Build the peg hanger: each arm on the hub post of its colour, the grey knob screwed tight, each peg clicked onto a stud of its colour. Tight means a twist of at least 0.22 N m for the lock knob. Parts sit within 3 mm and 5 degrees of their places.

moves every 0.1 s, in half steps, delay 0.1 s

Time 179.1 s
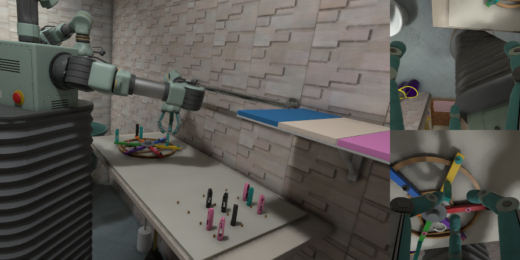C514 R478581550500600494492494401039t500474646i524514646m475514646e499531487 L373530559500600500593500464142t500582647i571459647m429459647e316491593

R546496366498594492500t500499500
R545498362498596492500
R545500362498596492500
R545498362498598492500
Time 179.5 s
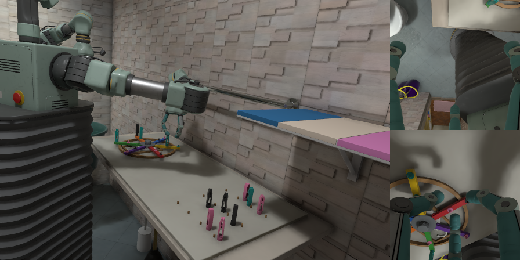C514 R487580527500600493440495420038t500473646i523513647m477513646e501528459 L373530558500600500593500464142t500582647i571459647m429459647e316491593

R547498361498598492500
R547498361498598492500
R547498361498598492500
R545500362498598492500
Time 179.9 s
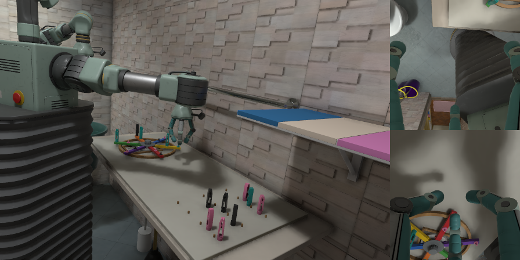C514 R495581505500600492407497462038t500473646i523513647m477513646e497516437 L373530558500600500593500464142t500582647i571459647m429459647e316491593

R546500364498598492500
R546500364498598492500
R548498363500598490500
R547498361500598490500
